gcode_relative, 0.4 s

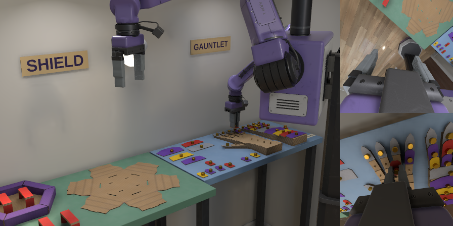R 406 -522 65, 0 0 -100, -51 -86 0, 14. L 445 382 467, 0 0 -100, 0 -100 0, 94. Base. Camera -135 1314 687, 42 -86 -28, -90 -44 -2

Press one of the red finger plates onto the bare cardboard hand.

T1 G91 G1 X0.3 Y-0.5 Z-0.9 A0.0 B0.0 C0.0 S10.3
